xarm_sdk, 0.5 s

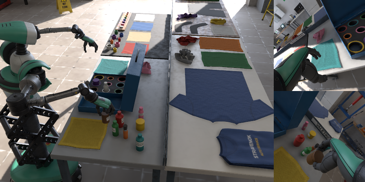R 284 -594 1003, 0 0 -100, 89 -46 0, 38, tips 15 18 124, 24 71 125, 6 72 125, -10 42 56, -22 42 51. L 620 181 994, 1 -1 -100, -85 52 -1, 66, tips 15 -6 125, 23 -88 126, 6 -87 126, -10 -40 66, -22 -39 59. Base. Camera -284 -1634 2002, 50 64 -58, 79 -61 0
right.set_servo_cartesian([283.7, -593.9, 1002.8, -180.0, 0.3, 62.7])
right.set_gripper_position(340)
right.move_thumb(15.0, 17.9, 124.3)
right.move_index(23.7, 70.9, 125.2)
right.move_middle(6.4, 71.7, 125.2)
right.move_ring(-10.4, 42.0, 56.2)
right.move_little(-22.0, 42.1, 51.0)
left.set_servo_cartesian([620.3, 180.7, 994.4, -179.5, -0.1, -121.3])
left.set_gripper_position(589)
left.move_thumb(15.2, -5.8, 124.6)
left.move_index(23.4, -87.6, 125.8)
left.move_middle(6.2, -87.0, 125.7)
left.move_ring(-9.7, -40.3, 65.8)
left.move_little(-21.6, -39.2, 59.4)
base.move(0.0, 0.0, 0.0)

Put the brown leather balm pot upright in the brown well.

right.set_servo_cartesian([341.7, -504.4, 1002.0, -179.8, 0.1, 70.1])
right.set_gripper_position(211)
right.move_thumb(16.2, 35.5, 121.1)
right.move_index(22.7, 63.1, 123.6)
right.move_middle(6.2, 63.2, 122.9)
right.move_ring(-10.2, 41.8, 56.5)
right.move_little(-21.5, 41.7, 51.2)
left.set_servo_cartesian([620.6, 180.7, 994.2, -179.5, -0.1, -121.3])
left.set_gripper_position(590)
left.move_thumb(14.7, -5.8, 124.6)
left.move_index(23.4, -87.8, 125.8)
left.move_middle(6.1, -87.2, 125.8)
left.move_ring(-9.7, -40.2, 65.9)
left.move_little(-21.4, -39.4, 59.1)
base.move(-0.1, -0.1, 0.0)
